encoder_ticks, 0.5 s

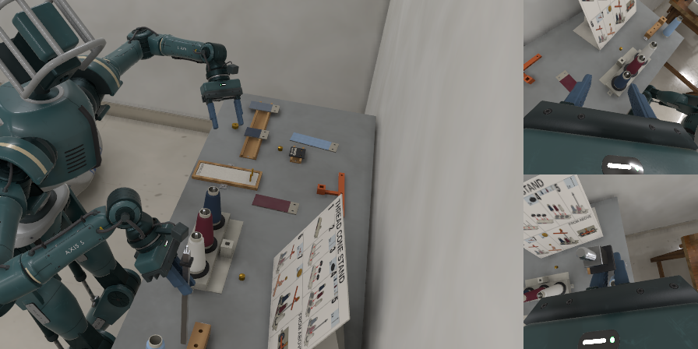R joints 75 72 -44 105 76 -91 -153, 506 -400 350, 58 0 -81, 1 -100 0, 12. L joints 65 85 -50 115 -64 63 -30, 437 279 297, 39 -61 -69, -84 -54 0, 66. Torso joints 398. Base. Camera 720 -1232 1283, -9 79 -60, 98 18 9
2905,2862,1547,3242,2912,1012,302,12,2784,3013,1477,3361,1318,2763,1712,66,398,0,0,2048

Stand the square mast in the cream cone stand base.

2905,2861,1547,3242,2909,1011,309,0,2784,3013,1477,3361,1318,2763,1712,66,398,12,55,1970
